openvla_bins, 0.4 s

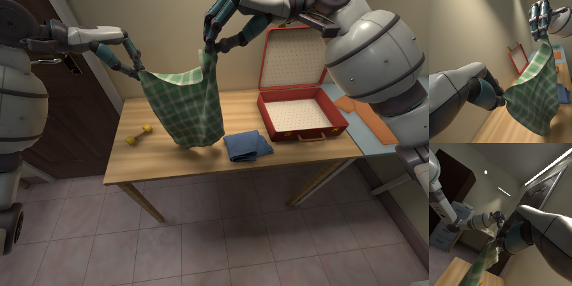R 0 -219 405, -69 50 53, -72 -34 -61, 0, tips 20 57 150, 28 70 154, 6 63 152. L -227 -210 524, 39 46 79, -60 78 -16, 0, tips 20 -50 154, 30 -64 155, 6 -56 152. Base. Head -6 54. Camera 599, 0 -59 -81

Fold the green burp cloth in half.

145 135 138 128 150 148 0 128 128 128 128 128 128 128 128 128 129 133 106 145 122 124 0 128 128 128 128 128 128 128 128 128 128 128 128 128 128
